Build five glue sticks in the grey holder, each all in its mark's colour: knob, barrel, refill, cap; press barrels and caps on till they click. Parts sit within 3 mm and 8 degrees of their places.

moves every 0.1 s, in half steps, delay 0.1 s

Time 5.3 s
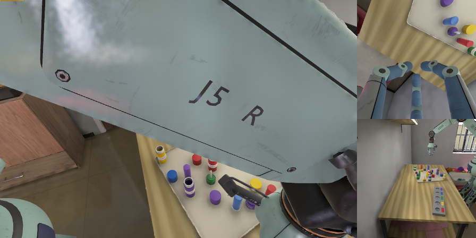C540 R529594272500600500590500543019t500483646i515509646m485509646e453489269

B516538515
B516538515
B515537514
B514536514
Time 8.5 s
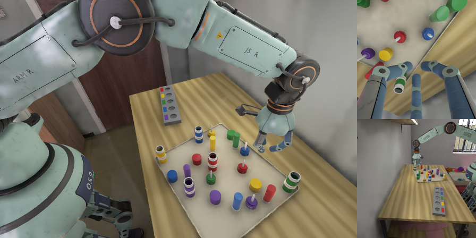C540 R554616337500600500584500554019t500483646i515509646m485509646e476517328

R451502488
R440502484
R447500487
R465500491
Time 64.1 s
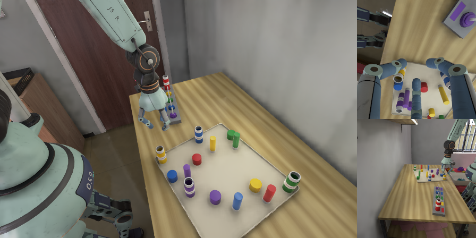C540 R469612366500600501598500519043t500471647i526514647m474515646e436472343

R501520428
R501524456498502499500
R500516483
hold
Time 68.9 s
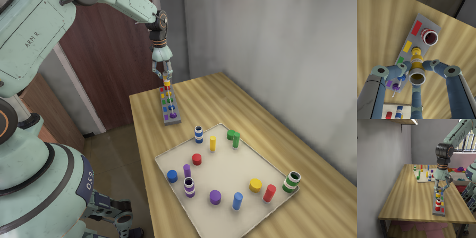C540 R472608453500600500599500513025t500481646i518511647m481511646e434505387

hold
R498514499
R498528499
R499536497
R499536497
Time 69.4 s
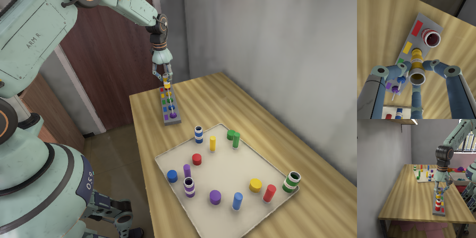C540 R472612453500600500599500513025t500481646i518511647m481511646e435506387

R498534499
R500528500
R500520500
R500514500
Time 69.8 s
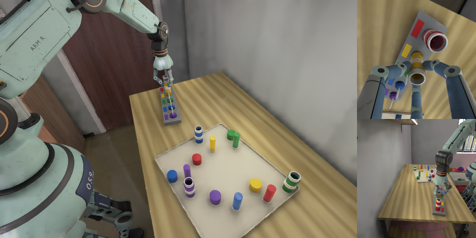C540 R471619453500600500599500513025t500481646i518511647m481511646e436510389

R502512501
R500514500
R500516500
R500522500t500510496i487492494
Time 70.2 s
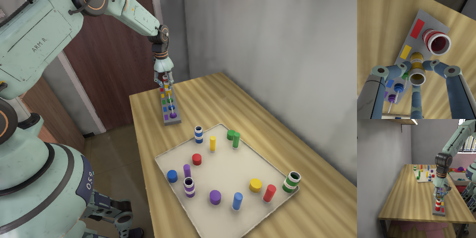C540 R471621453500600500599500513025t500481646i518511646m482511646e436512390

R500528500t500512495i486491493m513492494
R500532500t500513494i484491492m515492492
Ri483490492m516491492
hold
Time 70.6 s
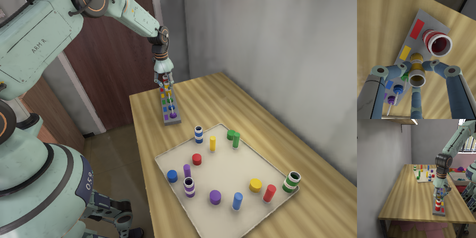C540 R471622453500600501599500513024t500481646i517510645m481510645e436513390

Rt500513495
hold
R499526497
R499514497
R501502498
R500494500
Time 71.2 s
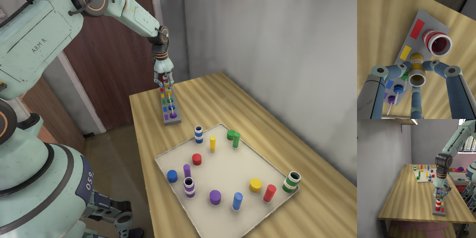C540 R471622453500600501599500513024t500481646i518511646m481510645e436512390

R500490500500500500500
Rt500512495i485491493m514492494
R501496498t500510496i488493494m511494495
hold
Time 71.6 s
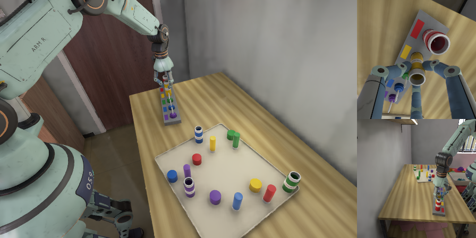C540 R471621453500600500599500513025t500481646i518511646m481511646e436511389

Rm512493495
hold
R500506500
R500514500t500507497i491494496m509495496
Rt500503499i497498499m503498499
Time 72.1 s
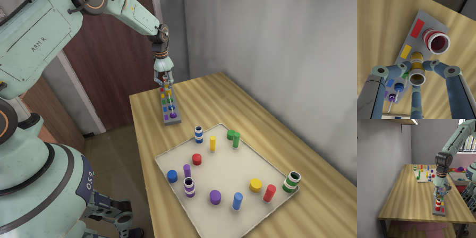C540 R472621453500600500599500513025t500481646i518511646m481511646e436511389

Rt500499500i501501500m499501500
R500506500t500497500i503502500m497502500
Rt500495500i504503500m496503500
Rt500490500i507504500m492505500
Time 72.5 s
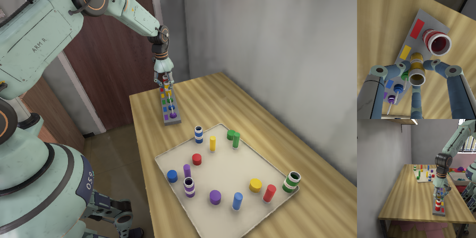C540 R472622453500600500599500513030t500478647i520512647m479512646e436512390

Rt500493500i505503500m496502500
Ri503501500m498501500
hold
hold
R498480499
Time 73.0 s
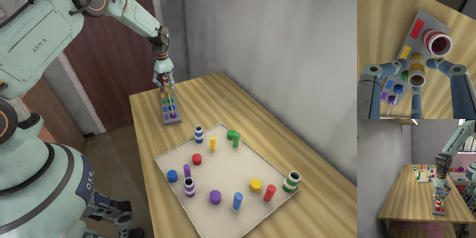C540 R472622453500600500599500513043t500470647i526515647m474515646e436512390

R502458494
R519444473
R536446447
R552464428
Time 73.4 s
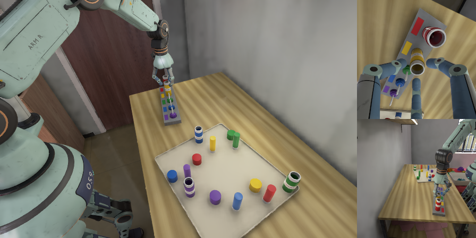C540 R473615451500600500599500513043t500470647i526515647m474515646e436506387

R558488417
R562500412
R562504412
R563504410
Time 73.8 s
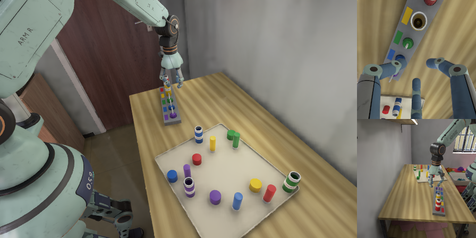C540 R485610433500600501599500513043t500470647i526515647m474515646e442498376

R560504411
R560504413
R563506410
R562506412
